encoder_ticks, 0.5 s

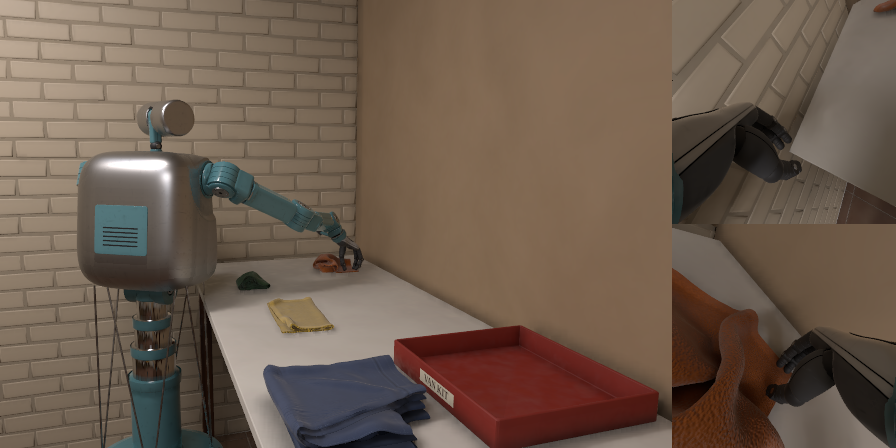R joints 58 41 -46 45 29 -57 55, 614 -533 18, 0 0 -100, 67 -74 0, 30, tips 15 24 124, 21 69 126, 4 70 125. L joints 78 32 -82 124 38 -95 85, 453 86 152, 0 0 -100, -100 0 0, 30, tips 15 -24 124, 21 -69 126, 4 -70 126. Torso joints 325. Base. Camera -1611 -1014 520, 96 23 -14, 24 -97 1
2710,2512,1523,2564,2377,1402,2672,30,15,24,124,21,69,126,4,70,125,2931,2417,1117,3456,2485,966,3015,30,15,-24,124,21,-69,126,4,-70,126,325,0,0,2048

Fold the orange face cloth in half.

2711,2503,1523,2544,2376,1415,2668,24,15,29,124,21,64,125,4,64,125,2932,2416,1117,3454,2485,966,3014,30,15,-24,124,21,-70,126,4,-69,126,324,0,0,2048
